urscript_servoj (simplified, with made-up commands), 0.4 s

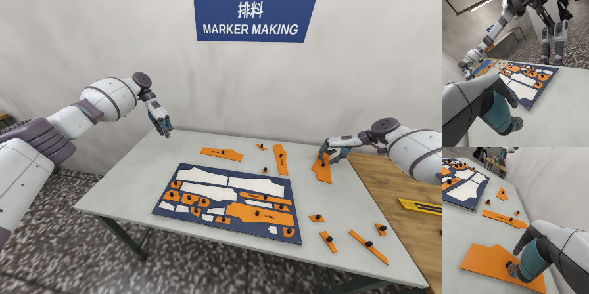R joints 96 44 -67 48 113 -69 -73, 892 -411 56, 3 7 -100, 41 91 8, 13, tips 21 35 153, 23 81 155, 8 54 93. L joints 103 46 -67 53 115 -107 -103, 785 424 175, -4 -6 -100, 43 90 -7, 13, tips 21 -35 154, 23 -81 155, 9 -54 92. Torso joints 438. Base. Camera 220 17 603, 76 15 -63, 20 -98 0
right: servoj([1.6681, 0.7690, -1.1737, 0.8430, 1.9739, -1.2108, -1.2684])
right: rq_move(228)
right: set_thumb([0.021, 0.035, 0.153])
right: set_index([0.023, 0.081, 0.155])
right: set_middle([0.008, 0.054, 0.093])
left: servoj([1.7997, 0.8064, -1.1724, 0.9299, 2.0018, -1.8651, -1.7988])
left: rq_move(228)
left: set_thumb([0.021, -0.035, 0.154])
left: set_index([0.023, -0.081, 0.155])
left: set_middle([0.009, -0.054, 0.092])
set_torso([0.438])
set_base([0.000, 0.000, 0.0000])

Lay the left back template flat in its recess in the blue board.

right: servoj([1.6535, 0.7691, -1.1662, 0.8442, 1.9738, -1.1979, -1.2808])
right: rq_move(233)
right: set_thumb([0.021, 0.037, 0.153])
right: set_index([0.023, 0.078, 0.155])
right: set_middle([0.009, 0.054, 0.093])
left: servoj([1.7998, 0.8057, -1.1727, 0.9290, 2.0016, -1.8653, -1.7989])
left: set_middle([0.008, -0.054, 0.092])
set_base([0.000, 0.000, 0.0003])
